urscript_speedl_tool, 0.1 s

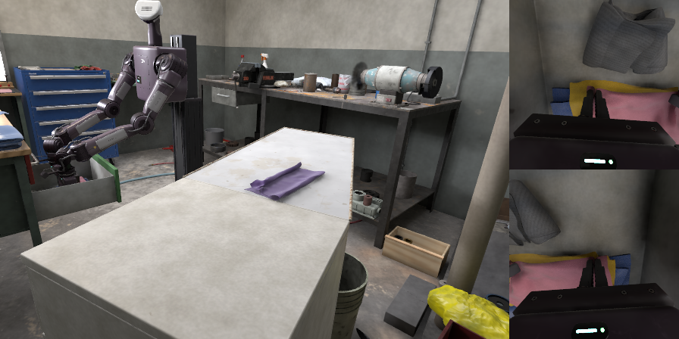R -938 658 1453, 6 100 -6, -67 8 74, 3. L -822 658 1325, -5 100 6, -67 -8 74, 4. Base. Camera 1160, 1 34 94, 100 -4 0

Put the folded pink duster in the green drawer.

speedl(in_tool([-0.003, 0.006, -0.004, 0.00, 0.00, 0.00]), a=5) # right
rq_move(161) # right
speedl(in_tool([0.003, -0.007, -0.001, 0.00, -0.02, -0.01]), a=5) # left
rq_move(153) # left
set_base([0.000, 0.000, 0.00])
